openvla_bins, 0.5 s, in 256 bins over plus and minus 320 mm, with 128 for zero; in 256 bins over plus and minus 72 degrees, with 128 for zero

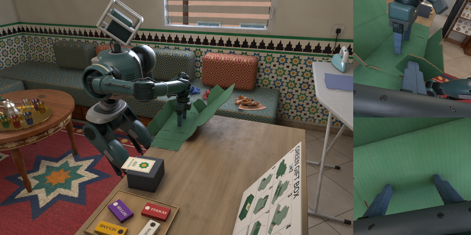R 29 17 1481, -3 87 48, 31 -45 84, 80. L 15 -102 1594, -12 74 -66, -99 -5 13, 0. Base. Camera 725, -2 -88 -47

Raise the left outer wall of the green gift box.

128 128 128 128 128 128 185 120 121 147 118 109 117 1 128 128 128
